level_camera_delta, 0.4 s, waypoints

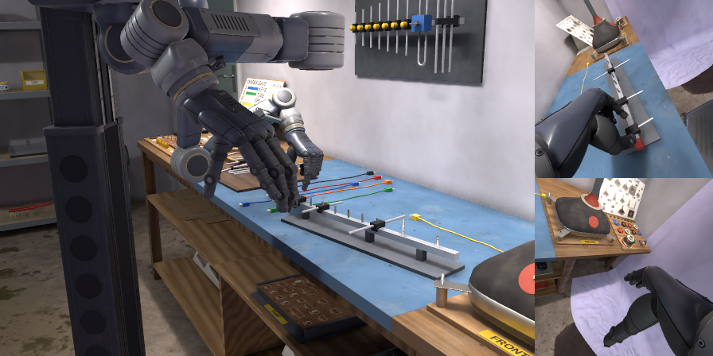R -32 188 661, 0 100 0, 91 0 -42, 96, tips 15 -12 123, 21 106 124, 4 106 125, -13 107 122, -28 104 102. L 69 354 1328, -12 98 -16, -60 5 80, 20, tips 15 -22 125, 15 -68 126, 6 -45 72, -10 -41 64, -21 -39 59. Base. Camera 452, -1 24 97, 100 4 0

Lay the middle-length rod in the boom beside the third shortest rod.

R500500500 L500495500500500500496t500496499i500501500m500501501r500501501l500500500 B500500500
